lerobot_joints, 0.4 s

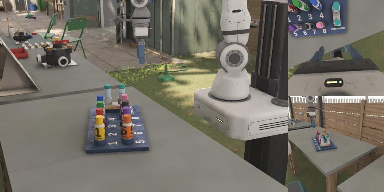R joints 25 -1 128 0 53 -10, 374 -145 1071, 0 0 -100, -26 -96 0, 80. Torso joints 515. Base. Camera 857 1158 1383, -34 -89 -32, -93 36 -1
{"j1.pos": 25.0, "j2.pos": -1.4, "j3.pos": 128.3, "j4.pos": 0.3, "j5.pos": 53.3, "j6.pos": -9.8, "grip.pos": 73, "t1.pos": 514.9, "forward.pos": 0.0, "left.pos": 0.0, "turn_left.pos": 0.0}

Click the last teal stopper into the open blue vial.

{"done": true}
